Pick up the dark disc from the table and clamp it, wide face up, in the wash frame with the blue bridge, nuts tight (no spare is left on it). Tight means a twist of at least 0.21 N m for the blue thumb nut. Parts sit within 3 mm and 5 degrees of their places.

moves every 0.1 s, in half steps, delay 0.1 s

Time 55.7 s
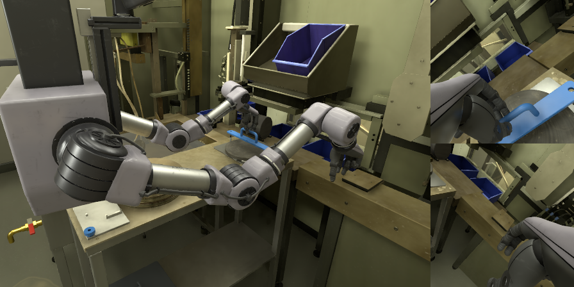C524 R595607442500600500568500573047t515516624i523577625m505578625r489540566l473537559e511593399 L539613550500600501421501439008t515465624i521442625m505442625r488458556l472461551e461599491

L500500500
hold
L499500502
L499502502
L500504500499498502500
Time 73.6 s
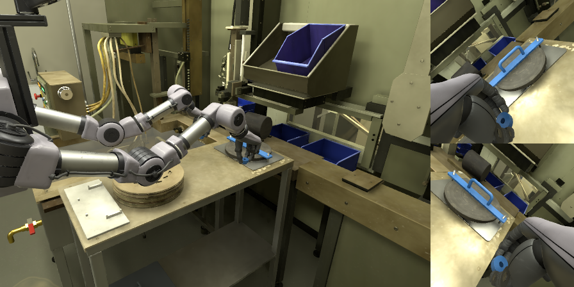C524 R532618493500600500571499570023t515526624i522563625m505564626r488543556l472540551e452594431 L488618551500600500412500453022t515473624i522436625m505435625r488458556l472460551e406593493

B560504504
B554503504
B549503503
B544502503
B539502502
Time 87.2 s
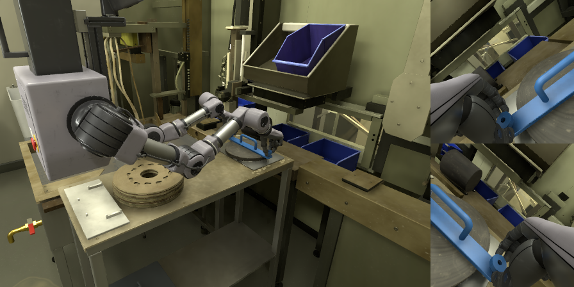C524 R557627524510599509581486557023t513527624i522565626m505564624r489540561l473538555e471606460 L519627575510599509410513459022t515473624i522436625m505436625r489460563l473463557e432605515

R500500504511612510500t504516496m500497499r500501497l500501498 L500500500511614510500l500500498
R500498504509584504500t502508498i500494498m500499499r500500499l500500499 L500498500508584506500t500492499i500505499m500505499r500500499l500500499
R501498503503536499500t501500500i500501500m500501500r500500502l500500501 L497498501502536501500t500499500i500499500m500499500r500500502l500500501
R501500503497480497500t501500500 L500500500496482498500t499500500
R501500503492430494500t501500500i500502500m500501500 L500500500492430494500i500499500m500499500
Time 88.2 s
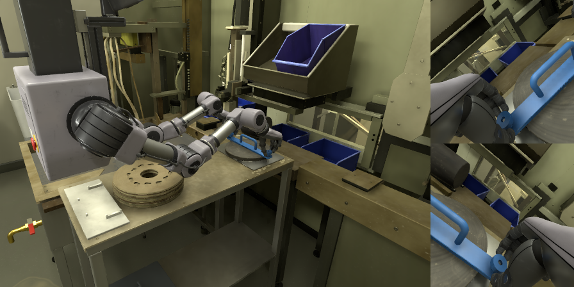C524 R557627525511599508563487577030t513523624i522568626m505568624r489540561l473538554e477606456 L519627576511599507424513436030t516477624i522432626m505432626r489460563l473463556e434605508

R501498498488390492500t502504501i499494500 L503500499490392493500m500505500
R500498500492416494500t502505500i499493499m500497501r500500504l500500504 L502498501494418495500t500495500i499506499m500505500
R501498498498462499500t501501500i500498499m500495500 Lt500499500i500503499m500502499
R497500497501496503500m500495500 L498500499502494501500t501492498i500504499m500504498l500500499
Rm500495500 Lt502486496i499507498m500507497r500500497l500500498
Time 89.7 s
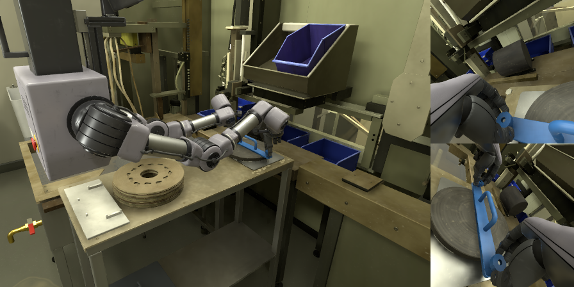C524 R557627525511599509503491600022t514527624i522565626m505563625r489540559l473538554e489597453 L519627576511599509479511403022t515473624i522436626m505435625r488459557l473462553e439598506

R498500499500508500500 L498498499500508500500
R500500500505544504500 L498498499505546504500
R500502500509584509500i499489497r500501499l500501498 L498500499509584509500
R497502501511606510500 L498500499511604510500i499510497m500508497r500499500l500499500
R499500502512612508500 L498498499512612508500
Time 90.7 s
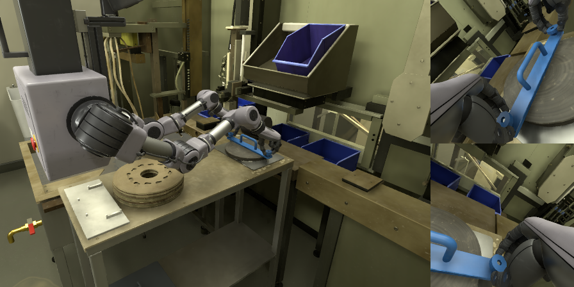C524 R557627524510599509599489510022t514526624i522565626m505562625r488542556l472540551e471600465 L519627575511599510401510508022t516472624i522436626m505435626r488457556l472460551e432598525

R501500503501510498500t501501500i500501500m500501500r500499500l500499500 L499498502500510500500t500500499i500499500m500499500
R499502502495454496500t501501500i500502500r500499500l500499500 L500500500493454497500t499500500
R501502503490412493500t501501500i500502500m500501500 L502500501488412492500t499500500i500499500m500499500
R500502500487394490500t501500500i500502500 L501502498486394491500t500501500m500499500
R501500498487388490500t500498500i500503500m500502500 L501502498487388490500t501502500i500498500m500497500
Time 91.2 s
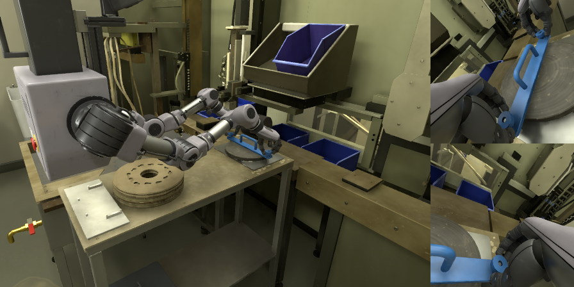C524 R557627525511599508593487535026t514524625i522566626m505564625r488542556l472539551e471606461 L518627576511599508402512483026t515475624i522433626m505434626r488457556l472460551e432605517

R501498498489390490500t500496499i500505500m500507500r500499503l500499502 L503500499489390490500t501503500i500497500m500496500
R500496500489390490500t501503500i500497500m500501501r500498510l501498508 L503500499490390493500t499499500i500503499m500503499r501503510l501502508
R500498500488388492500t501506500i499494500m500501500 L503500499490388493500t499495500i500503499m500506499
R500498500490398493500m500501500 L503500499490400493500t499495500
R501496498497440497500t500502500i500498500m500501500 L502498501495440496500t500499500i500501500m500500499r500500503
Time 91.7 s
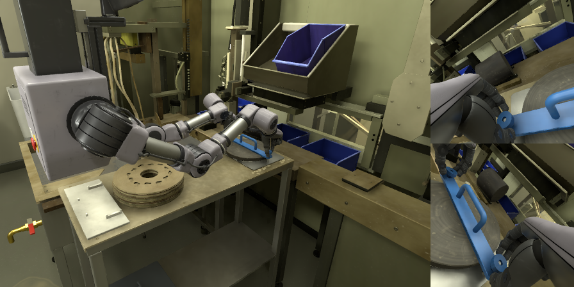C524 R557627525512599507518490598027t515526625i522567626m505568625r489540565l473537558e487599454 L519627575511599508464511408026t515474624i522433625m505434625r489460565l473462558e439600506

R498498499501490503500t500506498i500494498m500496499 L500500500502490501500t501495499i500503500m500503499r500500501
R498502499504546506500t501514496i499491497m500492498r500500497l500501498 L498502499506546505500t501488497i500506499m500506498r500500497l500500498
R499502502509588509500t501513497l500500497 L498502499509588509500t502483495i499508497m500509497
R499502502513606510500t502510498i499492498m500497499r500500497 L496502500511606510500l500500497
R499500502513608510500t502511498i499491498r500500497l500500498 L497500501514608509500t500484496i499509498m500510497r500500497
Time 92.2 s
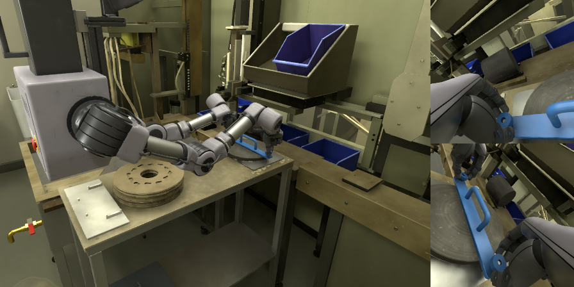C524 R557627525511599508543488589023t514527624i522566626m505564624r489540563l473538557e478605456 L519627575511599508441513421022t516472624i522435625m505434625r489460563l473462557e435605508

R501500503512610508500t503513497m500496499r500500497l500500498 L499500502514610509500l500500498
R501502503510612507500t503515496i499490497r500500497l500500498 L499500502511612510500t499485496i499509498r500500497l500500498
R501500503512612508500t503517495i499489496m500495498r500501497l500501498 L499500502511612510500r500499497l500500498
R503500503510602507500t503513497i499492498m500497499r500500498l500500499 L499500502510602507500t500488497i500506498m500507497r500500498
R503500503505560503500t501504500i500498500m500499500r500500501 L499500502505560504500t500496499i500502500m500502499r500500501l500500501
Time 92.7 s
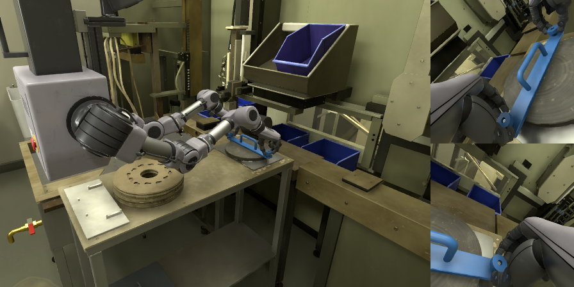C524 R557627525510599509599489510022t513527624i522565625m505563624r488541559l473538554e470600465 L519627575511599509401510509022t516473624i522436625m505435626r488459559l473462554e432598525

R501500503500510500500t501500500i500501500m500501500l500499501 L499500502498510499500t500499500i500499500m500499500
R500500500495454497500t501500500i500502500m500501500l500500501 L500502500493454497500t499500500i500499500r500500502
R500502500490412493500i500502500m500501500 L500502500490412493500t499500500i500499500m500499500
R501502498487392490500t501500500i500502500m500501500 L501502498488392492500t500501500i500499500m500499500
R502500496488390488500t500498499i500504500m500503500 L501500498487390490500t500503500i500498500m500497500
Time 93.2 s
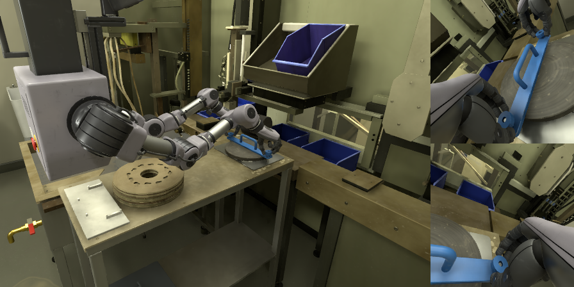C524 R557627525510599508592487536027t514524625i522567626m505565624r489540560l473538555e471606461 L518627575511599508402512483026t516475624i522433626m505433626r489460561l473462555e432605516

R500498500489390490500t500497499m500504500 L504500502489390490500i500497500m500497500
R499498502489390490500t501501500i500496500m500500501r500500506l500500505 L502500501488388492500t499498500i500503500m500501499r500500505l500500504
R500498500489388490500t501500501i499494500m500497501 L503500499488388492500t499495500i499506500
R501498498490396493500t501500501i499493500 L503498499491396491500t499495500m500501500r500500504
R501496498495440497500i500498499m500495500 L502498501497440497500t500498500i500501499
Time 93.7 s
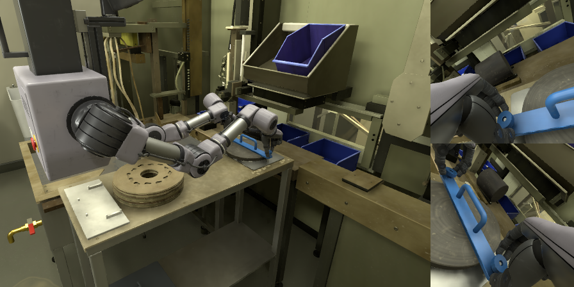C524 R557627525512599508519490598028t515523625i522566626m505566625r489540565l473537559e487599454 L519627575512599507463511408026t515474625i522434626m505432625r489460565l473462559e438600506

R499498497499482502500t500499500i500498499m500495500 L499500502500482500500t501493498i500505498m500503499
Rm500495500 L496502500t502487497i499507498m500506498r500500497l500500498
Rt500503499i500497499m500499499 Lt502482495i499510498m500508497
Rt501509499i500495499m500497498r500500499l500500499 Lt501483495i499510497r500500497l500500498
Rt501514497i499492498m500494497r500500497l500500497 Li499511497r500500497l500500498
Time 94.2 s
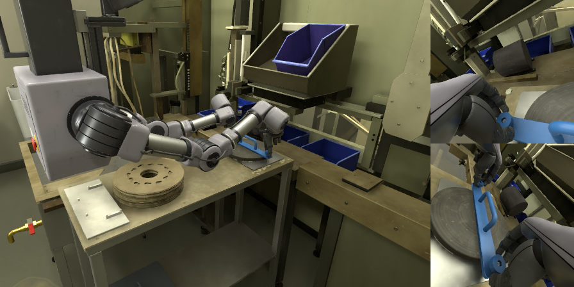C524 R557627525511599509502491600026t515524624i522566626m505563626r489540566l473538559e489597453 L519627575512599508479511403022t515473624i522436626m505434625r489460563l473462557e439598506

R499502497500508500500t501518495i499489497m500491496 L497500501502508501500m500507498l500500498
R500502500503546503500t501516496r500500497l500500497 L498500499506546505500t500483495r500500497l500500498
R500502500509586509500r500500497l500500498 L498502499509586509500
R498502499513606510500i499489497l500500498 L496502500511606510500r500499497l500499498
R500502500511610510500r500500497l500500498 L497502501514610509500
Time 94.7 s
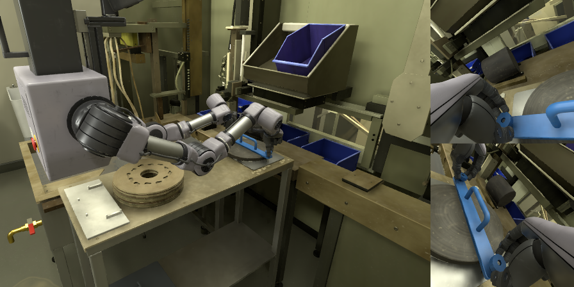C524 R558627525511599509542488590022t514527624i522565626m505562625r489540561l473538555e479605456 L519627575511599508442513420022t515472624i522436626m505434625r489460559l473462555e435605508

R499502502511612510500t503515496l500501498 L497502501514614509500
R499502502512612508500r500501497l500501498 L497500503512612508500r500499498l500499498
R501502503512610508500 L498500504511610510500
R500502504510602507500t502512497i499492498m500494498 L498500504512604508500t500488497i499508498m500506498r500499499
R501500503505560503500t501504499i500498499m500498499r500499501 L499498502505562503500t500496499i500503499m500502499r500500501l500500501
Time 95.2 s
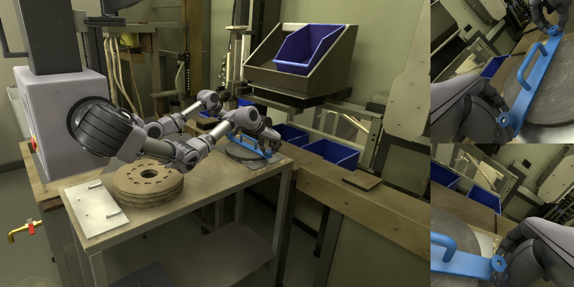C524 R558627524510599509599489511022t514526624i522564626m505561624r488541557l473539553e471600465 L519627575510599509401509508022t515472624i522436626m505434625r488458556l472460552e432598525

R499500502500510500500t500501500i500501500m500501500l500500501 L501498503500512500500t499500500i500499500m500499500r500501501
R499502502494454495500t501501500i500502500m500502500 L501500503494454495500t499500500r500501501l500501501
R499502502490414493500t501500500i500502500 L502502501490412493500t499500500i500499500m500499500
R498502499488396492500i500502500m500501500 L501502498488394492500t500500499m500498500
R500500500489388490500t500498500i500503500m500502500 L501500498489388490500t500503500i500498500m500496500
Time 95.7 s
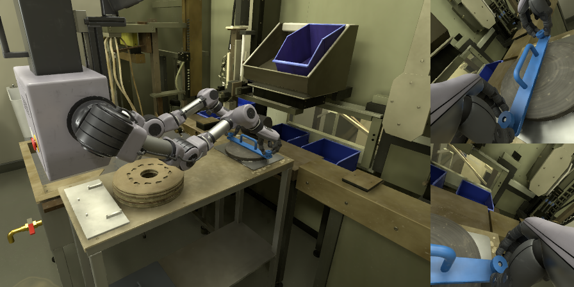C524 R557627525510599508593488535027t514524624i522567626m505565625r489540559l473539553e471605461 L518627576510599508402512482026t514474624i522433626m505433625r488459557l473461553e432604516

R500500500489390490500t500497500i500503500m500503500 L502498501489390490500t501504500i500497500
R500498500489390490500t501503500i500497500m500499500r500500508l500499506 L502500501489390490500t500499500i500502499m500503500r500501509l500501507
R500496500489388490500t501506500i499494500m500496500 L505500498489390490500t500495500i500502499m500505500
R501496498490396493500 L503500497491396491500m500505500
R501498498495438497500t500501500i500498499m500500499r500500501 L502498501497438497500t500496500m500505500
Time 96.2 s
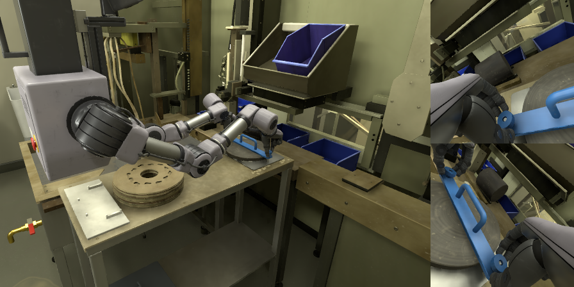C524 R557627525512599508518490598025t515525624i522566626m505565625r489540566l473538559e487599454 L519627575512599507463511408026t514474624i522433625m505434626r489460565l473462559e438600506

R498500499501490503500t500507498i500495498m500498498r500500499l500500499 L500498500502490501500t501497499i500501500m500502499
R496502500506546507500t501513496i499491497m500495498r500500497l500500497 L496502498506548507500t502490497i500504499m500505497r500500498l500500498
R497502501509588509500t502516495i499489497m500493498r500500497 L498502499509588509500t502487497i500505499m500506497r500500497
R497502501511606510500t503515496r500500497l500500498 L497500501511606510500t500488497i500505499r500500497l500500497
R499500502513610510500i499489497r500500497l500500498 L497500501512610508500t499487497i500506499m500508498r500500497
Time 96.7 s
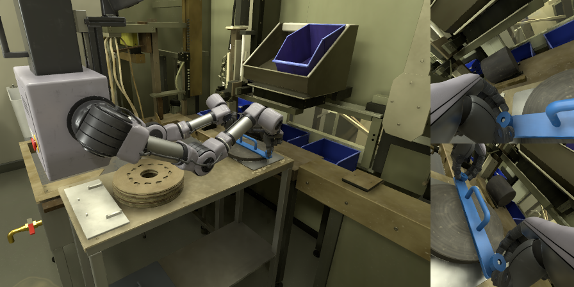C524 R558627524511599508542488590021t513528623i522566625m505563624r489540563l473538557e479605456 L519627575511599508441513420023t516472624i522434625m505434625r489460564l473462558e435605508

R498500504514612509500r500500497l500500498 L499500502514612509500t499486496i499507498m500509497r500500497l500500498
R498500504512610508500r500500497l500500498 L499500502512610508500t499485496r500500497l500500498
R500500504511610510500 L499498502511610510500m500509496r500500497l500500498
R502500505510604507500t503511498i499492498m500496499r500500498l500500499 L498498504510602507500t500489497i500504499m500507497
R502498505505562503500t501504499i500498499m500499499r500500501 L500498504505560503500t500496499i500501500m500502499r500500501l500500501
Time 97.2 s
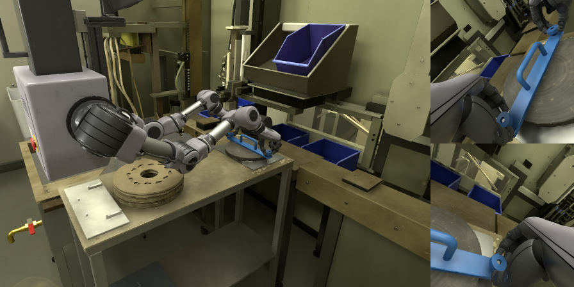C524 R557627524510599509599490510021t513527624i522565625m505562624r489540559l473538554e471600465 L518627575510599509401509509022t515472624i522435624m505435626r489460559l473462555e432598525

R500500504501510498500t501501499i500501500m500501500l500500501 L501498503500510500500t501500500i500499500m500499500
R501500503495454496500t501501499i500502500m500501500 L502500501493454497500t499500500
R500500504490412493500t501501500i500502500m500502500 L502500501488412492500t499500500i500499500m500499500
R500500500487392490500t501501500i500502500m500501500 L501500498487392490500t499500500i500499500m500499500
R501500498488390488500t501499500i500504500m500503500 L501500498489390490500t500502500i500498500m500497500
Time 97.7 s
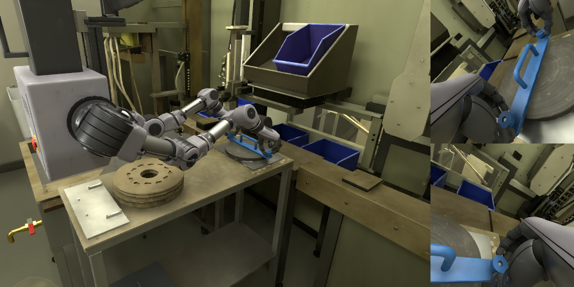C524 R557627525510599508593488536026t513525624i522567625m505565624r489540560l473538555e471605461 L518627576511599508402512483026t515474624i522433625m505433626r489460560l473462556e432605517

R500500500489390490500t500498500 L503500499488390492500i500498500
R500498500489388490500t502501501i500498500m500502501r500500506l500500505 L503500499488388492500t500498500i500500501m500503500r500500506l500500504
R500496500489388490500t502504501i500495500m500502501 L503500499489386490500t499495500i500503501m500506500
R501498498490398493500 L503498499491396491500i500504500
R501498498495438497500t500506500i500499500 L502498501497438497500t499500500i499506499m500501499
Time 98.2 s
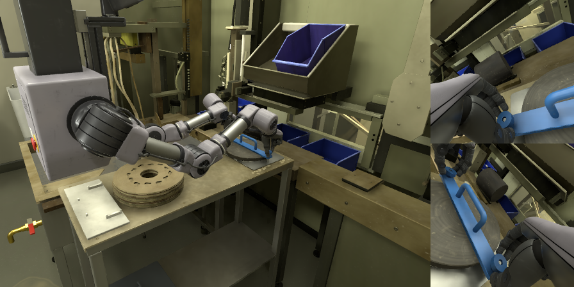C524 R557628525512599508518490598027t515526625i522567625m505568625r489540565l473538559e487599454 L519627575512599507464511407025t515473625i522432626m505434626r489460566l473462559e438600506

R501498498499482502500t500506498i500497499m500497499 L502498501500484500500t501496499i500503499m500504498
R498500499501502503500t500512496i499493498m500494498r500500497l500500497 Lt503487497i500504499m500506498r500500498l500500498
Lt503482495i500506498m500508497r500500497
Rt502509498m500497499r500500497 Lt502486497m500507498r500500497l500500497
Rt502510498m500497499r500500497l500500498 Lr500500497
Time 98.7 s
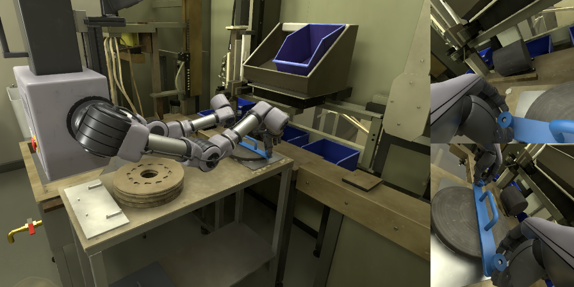C524 R557627525511599509502491600023t514528624i522567625m505566624r489540563l473538557e489597453 L519627575512599508479511403023t514473624i522434625m505435626r489460564l473462558e439598506

Rl500500498 Lr500500497l500500498
Rt502511497i499492498m500496499r500500497l500500498 Lt503486496m500507497r500500497l500500498
R499498502r500501497l500500498 Lr500500497l500500498
Lr500499497l500500498
Rm500497499r500501497l500501498 Lt502485496r500499497l500499498
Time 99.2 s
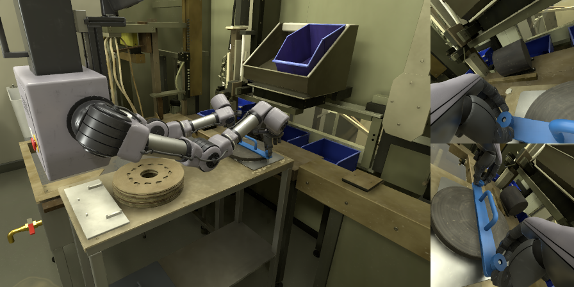C524 R557627525511599509503491600023t514528624i522566625m505565624r488541559l473538554e489597453 L519627575511599508478510403023t515473624i522434625m505435625r489459559l473462554e439598506

R499498502 Li499507498l500499498
Lm500508497r500499498l500499498
Rt503513497r500501499l500501499
R499498502501524503500t503516496i499492498m500496499 L500500500503524503500r500499499l500499499
R499498502506566505500t503517495i499491497m500495498l500501499 L500500500508566506500
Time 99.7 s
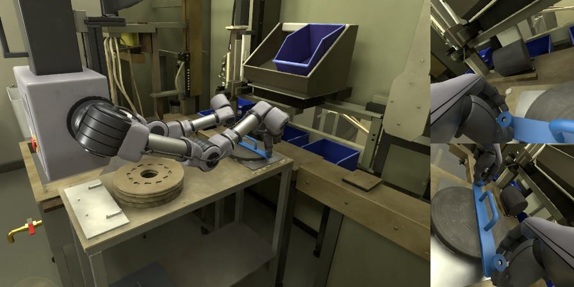C524 R557627525511599508509491599023t514528624i522566625m505565624r488542556l472539552e487599454 L519627575511599508472511405022t515473624i522434625m505435625r488458556l472461552e439599506

R499500502512598508500r500501500l500501499 L498500499512598508500t502483495l500499499
R498500504514608509500 L498500499512608508500t502482495i499508498
R500498504514612509500t504516496 L500500500513612510500t501483495m500509496
R500498504512610508500 L500500500514610509500
R502498505512614508500 L502500501512612508500
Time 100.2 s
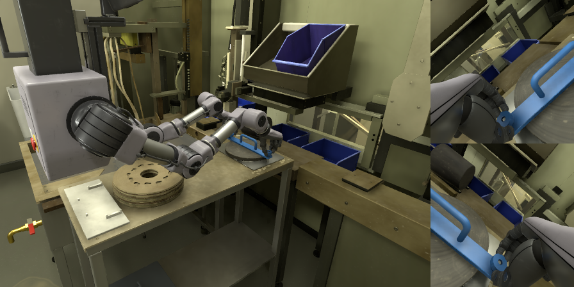C524 R557627524510599508586487549022t514528624i522566625m505564624r488543556l472540551e471606460 L518627575510599509406513469022t516472624i522434625m505435626r488457556l472460551e432605515

R502498505512614508500 L502500501511612510500
R503498503509586504500t502509498i500495499m500498500 L500498500507586508500t500492498i500504499m500505498
R503498503504538500500t501500500i500501500m500500501 L500498500502538501500t500499500i500499500m500500501
R502498501497480497500t501500500m500501500 L501500498496480498500t499500500m500499500
R502500501492430494500i500502500 L503500499491430496500t500500499i500499500m500499500
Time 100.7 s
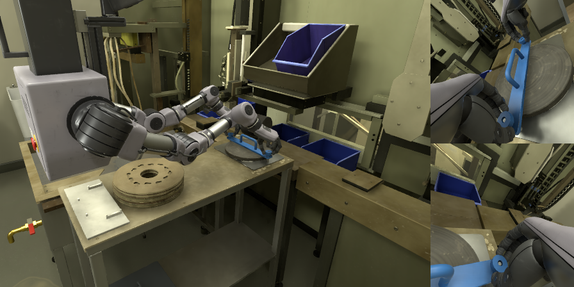C524 R557627525511599508599489501026t513525624i522567625m505565625r488543556l472540551e470600465 L518627575511599509402509519025t515474625i522433625m505434626r488457556l472460551e432597526

R502502501489400490500t501500499m500501499 L503500499488400492500i500499500m500499499
R501500498489390490500i500502500 L501502498487388490500t501500500i500498500m500499500
R502498496489388490500t500499500i500502500m500503500 L501502498489386490500t501503500i500497500m500496500
R501498498489390490500t500499500i500502500m500502500 L502500501491388491500
R501498498489388490500t501499500i500497500m500499501r501497510l501497509 L504498502491388491500t499497500i500504500m500501499r500503511l501503509
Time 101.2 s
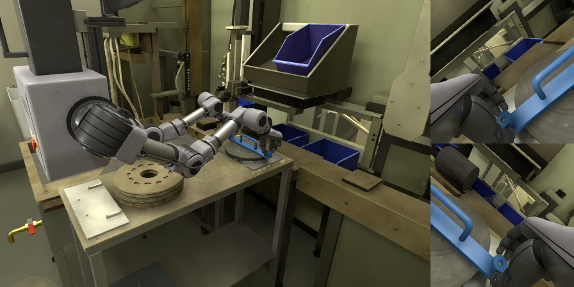C524 R557627525511599508555487583030t514524624i522569625m505568624r488543556l472540551e477606457 L518627575511599507430513429031t516476624i523430625m505430626r488457556l472460551e434605508

R501500498489390490500t501500500m500497501 L504498502491390491500m500501499
R503498499492414494500i500496500m500497501 L502498501492414494500i500505500m500501500r500501508
R503498499498462499500t500499500i500496500m500496500 L500496500499460497500t500501500i500501500
R498500499503518503500i500501500m500495500 L497500501503518503500t501494498i500503499m500503499r500500499l500499500
R496504498507570508500m500495500 L496504500507570508500t501487497i500505498m500506498r500500497l500500498
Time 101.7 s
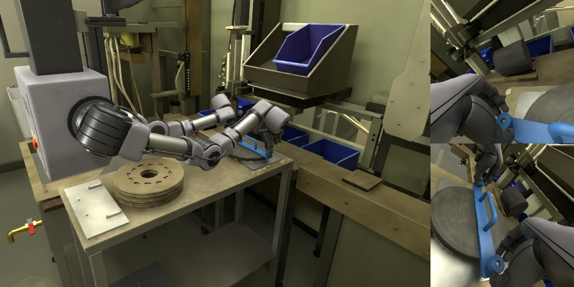C524 R558627525511599508508491599027t515523624i522566625m505563625r489540566l473537560e487598454 L519627575511599508473511404025t515474624i522434625m505432625r489460566l473463559e439599506

R498504499511600510500i500499500m500501500 L496502500511600510500
R497502501513610510500t501507499i500495499m500498498r500500499l500500499 L497500501514610509500t500488497i500506498m500505498r500500497l500500497
R497502501514612509500t501513498i499492498m500494497r500500497l500500497 L497500503514612509500t500487497i499508498m500506498r500500497
R499500502512614508500t502517496i499491497m500491496 L498500504514614509500t500486496m500507498l500500498
R501500503509612509500t502514497m500491497r500500497l500500497 L499500502512612508500r500500497l500500498
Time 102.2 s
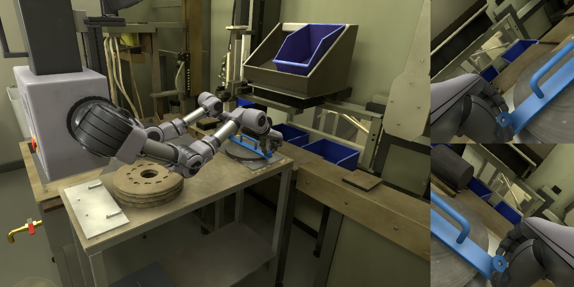C524 R557627525510599509586487548023t515527624i522565625m505563625r489540563l473537557e471606460 L519627575510599509406512469022t516472624i522435625m505433625r489460561l473462556e432605515

R501500503509612509500t502514497i499491498m500491497r500500497l500500498 L498500504512612508500m500506498l500500498
R502498501509582504500t501507498i500496499m500496498r500500499l500500499 L499498502508584506500t500493498i500503499m500503499r500500499l500500499
Rt500501500i500501500m500501500r500500502l500500501 L501498503502536501500t500499500i500499500m500499500r500500502l500500501
R499500502496480498500t501500500 L501500503497480497500t499500500r500500502
R499500502492430494500i500502500m500502500 L502502501492430494500t499500500i500499500m500499500
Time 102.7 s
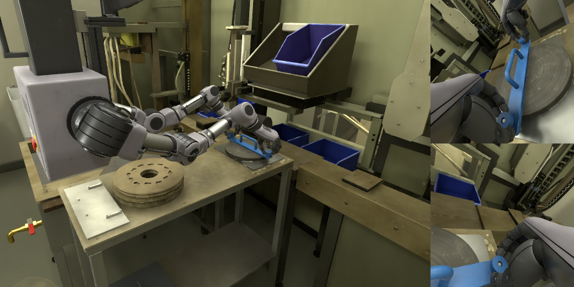C524 R557627525511599509599489500025t514525624i522565625m505564625r489540563l473537557e470600465 L518627576511599509402509519025t516474624i522434625m505433625r489460561l473462555e432597526

R501502498489400490500t501500500i500502500m500501500l500500501 L501502498488400492500t499500500m500498500
R499502497487392490500t500500499i500502500 L501500498487390490500t501500500i500499500
R501498498487388490500t499498499i500502500m500501500 L503500499489388490500t501501500m500498500
R500498500489388490500 L504500502489390490500m500499500
R502498501489388490500t500503501i500498500r500500503l500500502 L502500501488388492500t499500500i500499500m500503500r500500505l500500504
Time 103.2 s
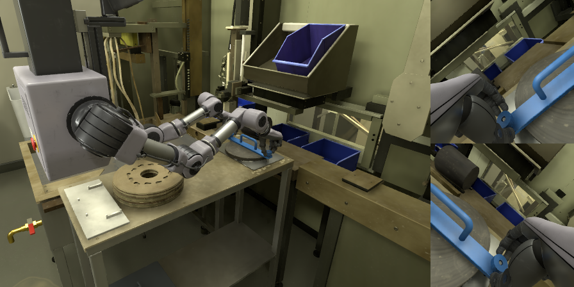C524 R557628525511599508555487582029t514523623i522568625m505566625r489540564l473537557e477606457 L518628575511599507430513430028t516475624i522432625m505430625r489460561l473462555e434606508

R501498498488388492500t501503501i500496500 L502498501490388493500t499500500m500504500
R501496498492414494500t501503501r500500502 L502498501494414495500m500504500
R503496499498464499500t500501500i500501500 L502496501499464497500i500499500m500504500
R498502499501496503500t500506499i500497499m500497499r500500499l500500499 L498500499502496501500t500497500i500501500m500501500
R496502498501504503500t500513497i500494499m500494498r500500497l500500498 Lt501490498i500504499m500503498r500500498l500500498
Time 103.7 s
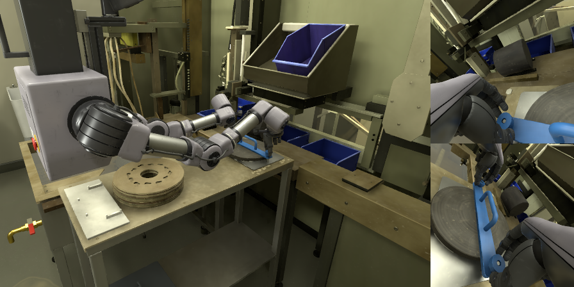C524 R557627525511599509502491600026t515525624i522567625m505566625r489540566l473537559e489597454 L519627576512599509479511403027t515475624i522431625m505435625r489460566l473462559e439598506

Rt502517495i499492498m500493497l500500497 Lr500500497
Rt502513496i500494498m500495498r500500497 Lt500494499i500502500m500503499r500500497l500500497
Rt502510498m500495499r500500497l500500498 Lt501493499i500502500m500504499r500500497
R502500501503524503500l500500498 L502500501501524503500t501491498i500503500m500505499r500500497l500500498
R502500501506566505500r500500497l500500498 L500500500506568507500i500503499m500505498r500500497l500500498
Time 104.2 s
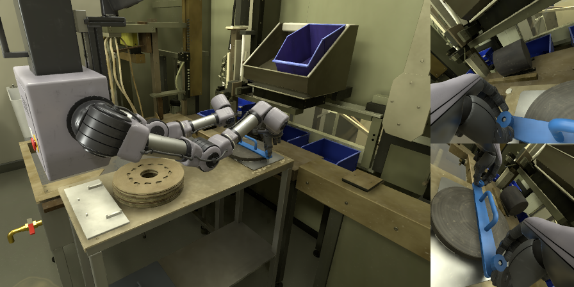C524 R557627525511599509509491599023t515527624i522566625m505564625r489540561l473537555e487599454 L519627575511599508473511404023t515472624i522433625m505434625r489460561l473462556e439599506

R499500502510598507500l500500498 L497500501512600508500t501488497i500505499m500508498r500500497l500500498
R499500502512610508500t501513497i499493499m500495498r500501497l500501498 L499500502512608508500t501487497i500506499r500499497l500499498
R501500503514612509500t502514496i499492498m500494497r500501497l500501498 L500500500512612508500t501485496i499507499m500509497l500499498
R501500503512612508500t502516496i499491498m500493497 L500500500512612508500r500499498l500499498
R501500503512612508500r500501498l500501499 L500500500512612508500m500509496r500499499
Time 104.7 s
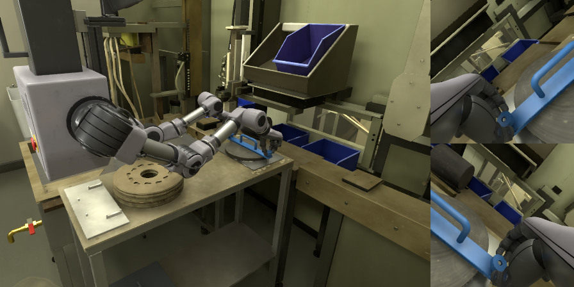C524 R557627525510599509586487549022t514527624i522566625m505564624r488541557l473538552e471606460 L518627575510599509406513469022t515472624i522434625m505435625r488459557l473461552e432605515

R503500503512612508500l500501499 L502500501511612510500r500499499l500499499
R504500502508584506500t502508498i500496499m500497499 L500500500508586506500t500492498i500503499m500505498
Rt501500500i500501500m500500501r500499501l500499501 L500500500502536501500t500499500i500499500m500500501r500501501l500500501
R502500501497480497500m500501500l500499501 L501500498496480498500t499500500m500499500r500501501l500501501
R499502502492430494500t501501500i500502500m500501500 L501502498492430494500t499500500i500499500m500499500
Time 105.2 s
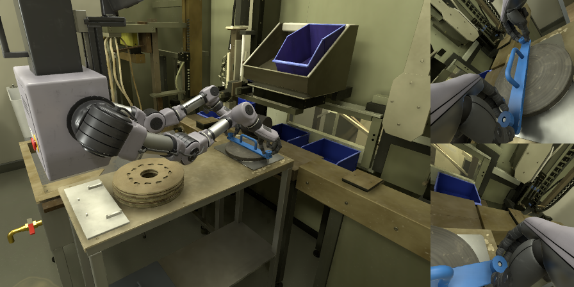C524 R558627525511599509599489500025t513525624i522566625m505564625r488541557l473538552e471600465 L518627576511599509402509519025t516473624i522433625m505434626r488459557l473461552e432597526

R499502497489400490500t501501499i500502500m500501499 L501502498489400490500t500500499i500499500m500499500
R500500496487390490500t500500499i500502500m500501500 L501502498487390490500t501501500i500499500m500498500
R501498498487388490500t500498500i500503500m500503500 L503500499486388491500t501503500i500497500m500496500
R501498503489388490500m500502500 L504498502489388490500
R502498501489390490500t501503501i500497501m500497501r500499509l500499507 L502498501491390491500t499497500i500504500m500505499r500501509l500501507
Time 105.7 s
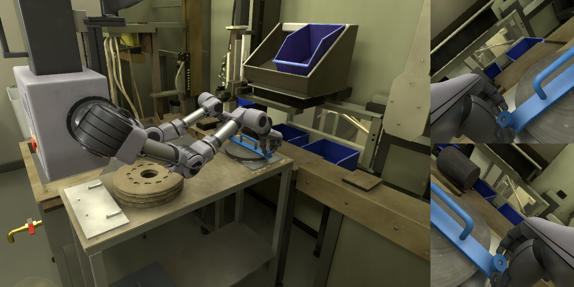C524 R557628525511599508554487583030t514523624i522569625m505568625r488541557l473538552e477606457 L519627576511599507431513429031t516476624i523430625m505430626r488459557l473461553e434605508

R501500498488390492500t501505500i500496500 L503500499490392493500t499495500m500506499
R501496498494416495500t501506500i500495500m500496500 L503498499494416495500t500495500m500506500
Rt500501500i500498500m500499500 Lt501499500i500501500m500501500
R497502501503520503500t500507499i500495499m500497499 L497500501503518503500t501492498i500503499m500504498r500500499l500500499
R497502501507570508500t501514496i499492497m500495497r500500497l500500498 L497502501507570508500t502486496i500506498m500507496r500500497l500500497
